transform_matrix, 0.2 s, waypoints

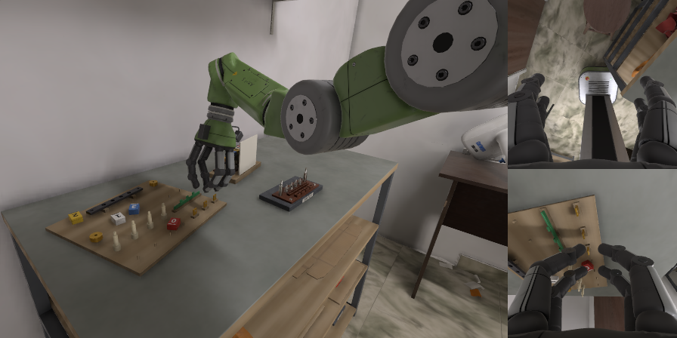R 375 -445 84, 12 26 -96, -90 43 0, 16, tips 19 -16 146, 18 16 147, -18 16 147, -18 -16 146. L 452 79 190, 0 0 -100, 0 -100 0, 126, tips 18 74 147, 18 -74 147, -18 -74 147, -18 74 147. Base. Camera 190 102 357, 13 -92 -37, -99 -16 6
right matrix: -0.409 -0.905 0.118 0.375 -0.866 0.426 0.261 -0.445 -0.287 0.004 -0.958 0.084; gripper: 0.016; thumb: 0.019 -0.016 0.146; index: 0.018 0.016 0.147; middle: -0.018 0.016 0.147; ring: -0.018 -0.016 0.146
left matrix: 1.000 0.000 -0.001 0.452 0.000 -1.000 0.002 0.079 -0.001 -0.002 -1.000 0.190; gripper: 0.126; thumb: 0.018 0.074 0.147; index: 0.018 -0.074 0.147; middle: -0.018 -0.074 0.147; ring: -0.018 0.074 0.147
base: 0.000 0.000 0.000

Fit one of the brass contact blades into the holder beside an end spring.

right matrix: -0.290 -0.953 0.093 0.398 -0.910 0.304 0.280 -0.410 -0.295 -0.003 -0.955 0.066; gripper: 0.015; ring: -0.018 -0.015 0.146
left matrix: 1.000 0.000 -0.001 0.452 0.000 -1.000 0.000 0.079 -0.001 0.000 -1.000 0.190
base: 0.000 0.000 0.001
